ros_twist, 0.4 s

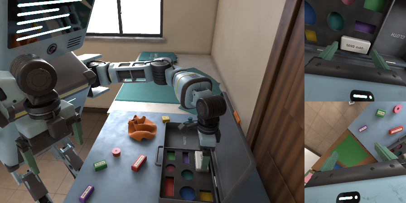R 412 -130 243, 0 0 -100, 0 100 0, 110. L 647 251 62, -1 0 -100, -49 87 1, 99. Base. Camera 818 -294 603, -51 70 -50, 81 59 0

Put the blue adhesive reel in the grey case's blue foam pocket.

right_twist: {linear: {x: 0.000, y: 0.000, z: 0.000}, angular: {x: 0.00, y: 0.00, z: 0.00}}
right_gripper: {position: 0.110}
left_twist: {linear: {x: -0.076, y: 0.097, z: 0.048}, angular: {x: -0.07, y: 0.12, z: 0.53}}
left_gripper: {position: 0.066}
cmd_vel: {linear: {x: 0.000, y: 0.000}, angular: {z: 0.000}}
